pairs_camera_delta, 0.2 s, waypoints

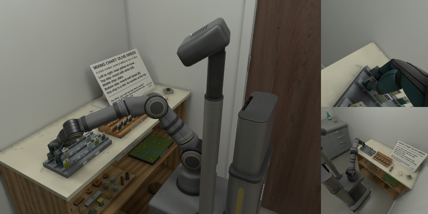R -428 214 1089, -6 85 51, -86 -31 41, 0, tips 13 36 104, 17 44 105, 3 44 105. Base. Camera 1535, -3 -89 -46

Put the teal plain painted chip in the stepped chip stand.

position x=-1 y=-19 z=-10 thumb thumb_x=+5 thumb_y=+31 thumb_z=-20 index index_x=-2 index_y=-22 index_z=-13 middle middle_x=+1 middle_y=-12 middle_z=-7 | base forward=+0 left=+1 turn_left=+0.0
